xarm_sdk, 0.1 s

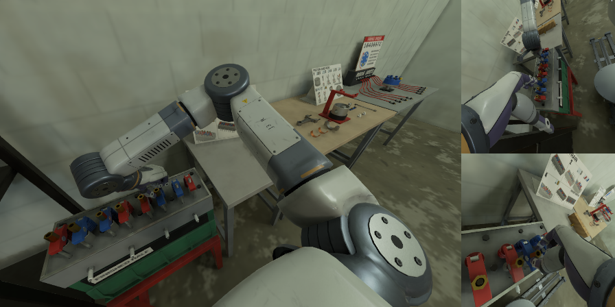R 515 -64 122, 0 0 -100, 54 -84 0, 8, tips 14 31 124, 15 62 126, 7 45 63, -10 43 56, -22 42 51. L 410 285 320, 1 0 -100, -34 94 0, 96, tips 15 12 123, 21 -106 124, 4 -106 125, -13 -107 122, -28 -104 102. Base. Head -40 40. Camera 115 -54 549, 59 -49 -64, -64 -77 0
right.set_servo_cartesian([515.5, -63.5, 122.1, 179.9, -0.1, 32.7])
right.set_gripper_position(73)
right.move_thumb(13.9, 30.6, 124.3)
right.move_index(15.5, 62.3, 125.6)
right.move_middle(6.8, 45.3, 62.9)
right.move_ring(-10.3, 42.8, 55.7)
right.move_little(-22.1, 42.2, 50.5)
left.set_servo_cartesian([409.8, 285.0, 320.0, -179.7, 0.3, -159.9])
left.set_gripper_position(850)
left.move_thumb(15.0, 12.0, 123.1)
left.move_index(21.1, -105.7, 124.2)
left.move_middle(4.0, -106.2, 125.3)
left.move_ring(-12.5, -106.9, 121.5)
left.move_little(-28.1, -104.4, 102.2)
base.move(0.0, 0.0, 0.0)
head.move(-39.8, 40.2)

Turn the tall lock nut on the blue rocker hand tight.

right.set_servo_cartesian([514.9, -64.1, 122.2, 179.9, -0.1, 53.7])
right.set_gripper_position(111)
right.move_thumb(13.9, 27.6, 124.3)
right.move_index(15.3, 64.5, 125.0)
right.move_middle(6.8, 45.3, 62.8)
right.move_ring(-10.5, 43.1, 55.6)
right.move_little(-21.6, 42.2, 50.4)
left.set_servo_cartesian([409.4, 284.7, 320.1, -179.7, 0.3, -159.9])
base.move(0.0, -0.3, 0.0)
